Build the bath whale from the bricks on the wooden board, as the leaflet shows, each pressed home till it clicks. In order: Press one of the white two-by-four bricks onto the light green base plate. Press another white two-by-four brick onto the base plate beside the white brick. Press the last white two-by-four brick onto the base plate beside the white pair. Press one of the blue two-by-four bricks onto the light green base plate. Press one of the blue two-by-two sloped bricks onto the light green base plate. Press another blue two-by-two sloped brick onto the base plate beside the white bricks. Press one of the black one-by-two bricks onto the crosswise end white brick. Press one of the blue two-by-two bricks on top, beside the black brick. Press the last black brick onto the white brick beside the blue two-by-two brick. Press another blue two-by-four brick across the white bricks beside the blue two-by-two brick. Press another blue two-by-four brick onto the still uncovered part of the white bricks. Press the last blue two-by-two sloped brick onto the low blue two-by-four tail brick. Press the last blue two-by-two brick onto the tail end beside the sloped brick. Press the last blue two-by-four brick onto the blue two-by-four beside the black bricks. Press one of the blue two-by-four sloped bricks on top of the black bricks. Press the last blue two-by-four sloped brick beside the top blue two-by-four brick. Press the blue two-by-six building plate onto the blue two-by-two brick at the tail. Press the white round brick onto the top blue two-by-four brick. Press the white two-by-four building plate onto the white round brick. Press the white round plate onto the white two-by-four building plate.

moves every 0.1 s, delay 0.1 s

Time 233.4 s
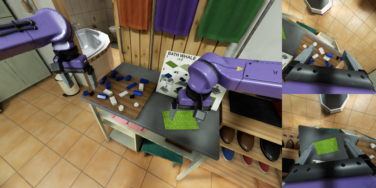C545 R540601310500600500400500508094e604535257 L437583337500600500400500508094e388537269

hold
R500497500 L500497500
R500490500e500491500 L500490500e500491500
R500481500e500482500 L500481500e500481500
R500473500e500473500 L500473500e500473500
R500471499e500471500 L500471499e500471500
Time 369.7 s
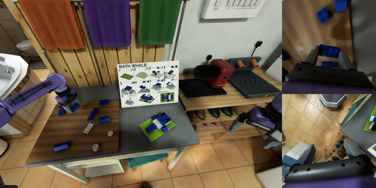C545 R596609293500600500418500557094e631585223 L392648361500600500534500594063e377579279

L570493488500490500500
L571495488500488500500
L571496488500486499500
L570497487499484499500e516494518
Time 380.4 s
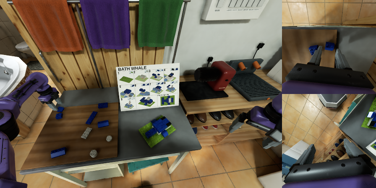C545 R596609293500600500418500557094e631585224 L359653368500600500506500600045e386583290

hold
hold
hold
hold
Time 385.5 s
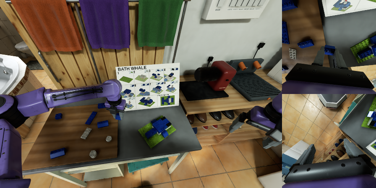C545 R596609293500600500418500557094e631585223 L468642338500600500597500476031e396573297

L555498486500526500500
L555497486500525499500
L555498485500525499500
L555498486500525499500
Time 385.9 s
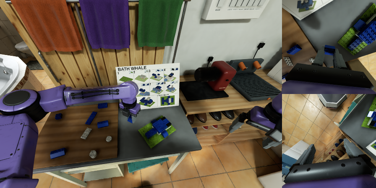C545 R596609293500600500418500557094e631585223 L486641333499600499586500449031e409574303

L554500486500525499500e544506512
L553503486500524499500e544511510
L550508487500522499500
L540515490501517499500
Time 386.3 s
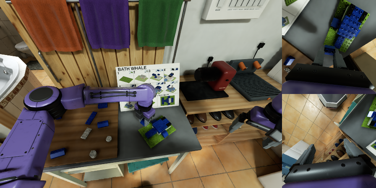C545 R596609293500600500418500557094e630585223 L505641328500600499566500425031e427576308

L527521493501511500500
L514521496
L505517498
L500511500
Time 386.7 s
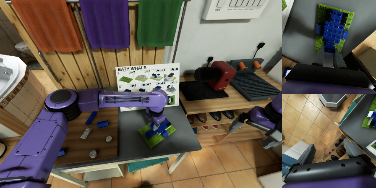C545 R596609293500600500418500557094e630585223 L514647326499600500556500417031e433579309

L499507500
L500504500
L500502500
hold
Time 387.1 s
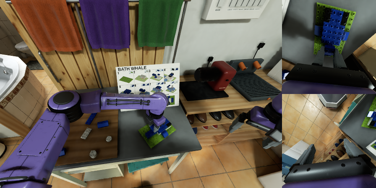C545 R596609293500600500418500557094e631585223 L515650326500600500556500417031e434581309

hold
L499502499500501500500
L499505498
L499509498
L500511499e500511500
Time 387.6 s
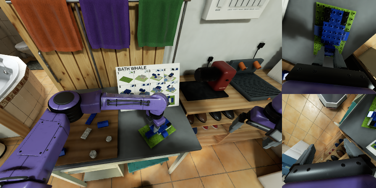C545 R596609293500600500418500557094e631585223 L514651325500600500555500417031e434582309

L501511500e501511500
L502511501e503510500
L501509501
L501508501
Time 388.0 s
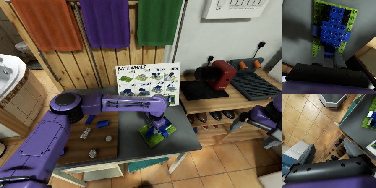C545 R596608293500600500418500557094e631584224 L515653325500600500555500416031e434583309

L500509500
L500511500
L500514500
L499516500
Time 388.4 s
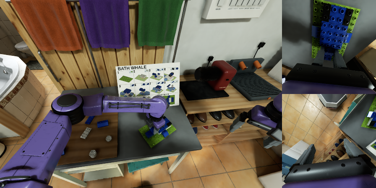C545 R596608293500600500418500557094e631584224 L515656326500600500555500417031e435585309

L499508500
L499502500
L499500500
hold
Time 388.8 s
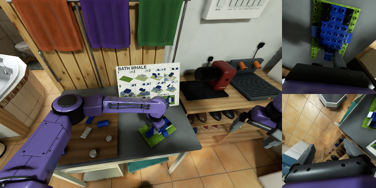C545 R596608293500600500418500557094e631584224 L515656326500600501555500417031e434585309

hold
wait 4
L500500500499500500500
L500501500
L500501500499500500510
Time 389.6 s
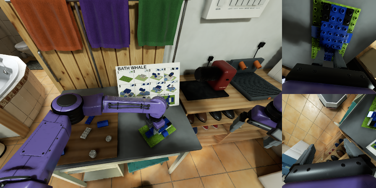C545 R596608293500600500418500557094e631584224 L515656326500600500555500416031e434584309

hold
hold
hold
L500498499
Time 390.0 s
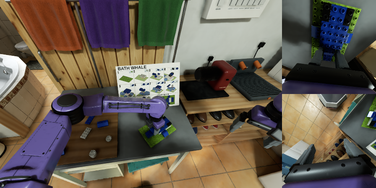C545 R596608293500600500418500557094e631584224 L515656326500600500555500416041e434584309

L500490499
L499481500
L493473502
L484470503500499500500
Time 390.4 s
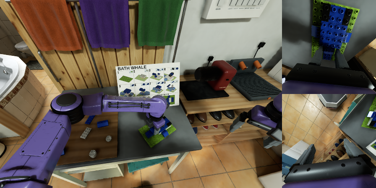C545 R596608293500600500418500557094e631584224 L515654326500600499555500416041e434583309

L467474506500497500500e468486497
L451480508500494500504e455491494
L438488511500492500500
L431494512500490500500
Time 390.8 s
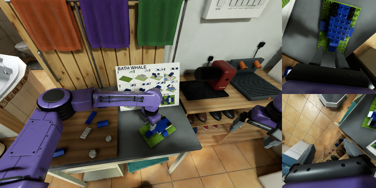C545 R596608293500600500418500557094e630584224 L506645327500600500557500418045e425578308

L428497512500487500500
L428499512500485501500e441499476
L428499512499482501500
L428500512499480501500
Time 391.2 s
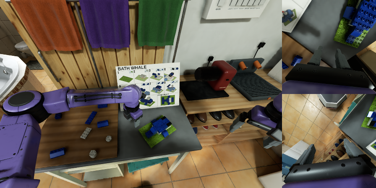C545 R596608293500600500418500557094e631584224 L484643331501600500567500426045e406576302

L427500512499478501500
L428499512500477500500e457501467
L428499512500476500500e460502465
L428499512500475500500e464504465
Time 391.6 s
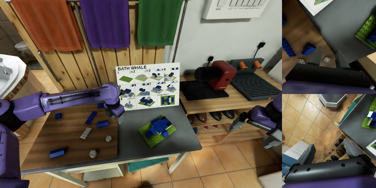C545 R596608293500600500418500557094e631584224 L458643336500600500585500447045e386576290

L428499513500475501500e468505466
L428499513500475501500
L428500512500476501500
L428500512500475501500
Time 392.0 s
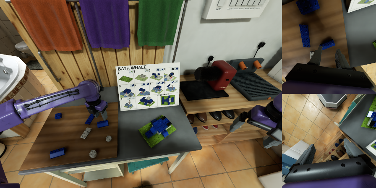C545 R596608293500600500418500557094e631584223 L438643340501600500595500469045e378578281

L428499512500476501500
L428499512500476501500
L428499512500478500500
L428499512500479500500e492504485
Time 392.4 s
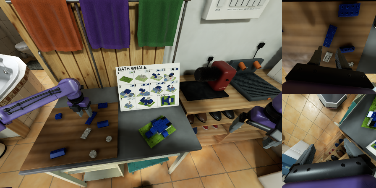C545 R596608293500600500418500557094e631585223 L414643344500600500600500496045e372578272

L428499512500482500500e494505489
L429499513500484501500e497505494
L429500513500487501500
L430502512500489501500
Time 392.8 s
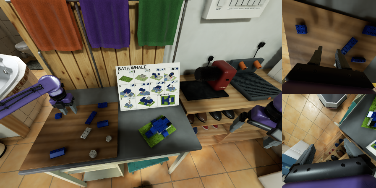C545 R596608293500600500418500557094e631584224 L388642349501600500598500520045e370579268

L436508511500492501500
L445514509500494501500
L462521507
L478525505
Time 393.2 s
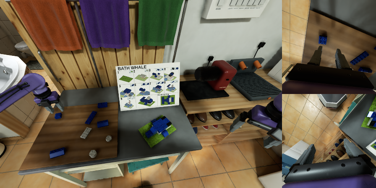C545 R596607293500600500418500557094e631584224 L369644352500600499596500529045e371579269

L491522503
L498516501501500500500
hold
hold
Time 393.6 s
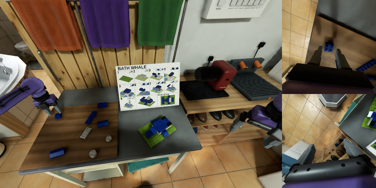C545 R596607293500600500418500557094e631584224 L363651353500600499595500530045e372581272

hold
L500500500
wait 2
L500505499
L499510499
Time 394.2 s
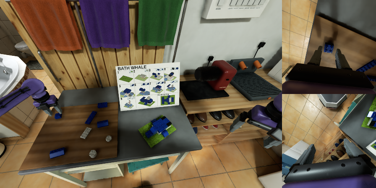C545 R596607293500600500418500557094e631584224 L364652354500600500595500530045e372581271

L499515499
L499516500
L500515500
L500512499
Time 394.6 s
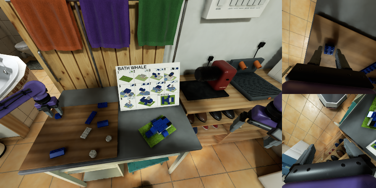C545 R596607293500600500418500557094e631584224 L363656353500600500595500530045e372582272

L501508500
hold
hold
L500500500500500500460
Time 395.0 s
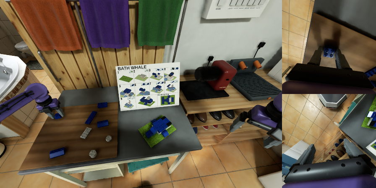C545 R596607293500600500418500557094e631584224 L363659353500600500595500530045e372582273

L500500500500500500460
L500499500500500500467
hold
hold
hold
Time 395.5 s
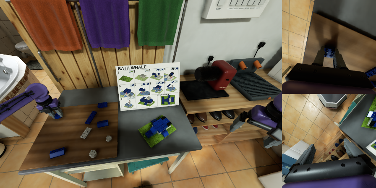C545 R596607293500600500418500557094e631584224 L363659353500600500595500530031e372582273

L500491499
L501482499
L505472499500499500500
L511469498500496500500
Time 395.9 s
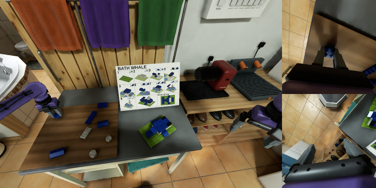C545 R596607293500600500418500557094e631584224 L364656353500600500595500530031e372582272

L526471494499491500500
L541477491499486500500e494495489
L555484488499481500500e495497489
L563489487500478500500e496499492
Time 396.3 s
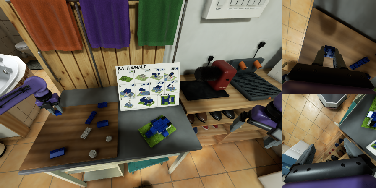C545 R596607293500600500418500557094e631584224 L372647351500600500592500540031e370579269

L567493486500476500500
L568495485500475500500
L569497485499474500500
L569497485499474499500
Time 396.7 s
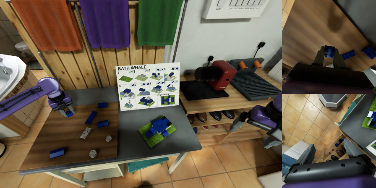C545 R596608293500600500418500557094e631584224 L396644346499600500575500566031e369578267

L569497485499474499500
L569497485500474499500e509496517
L569496485500475500500
L569497485500475500500
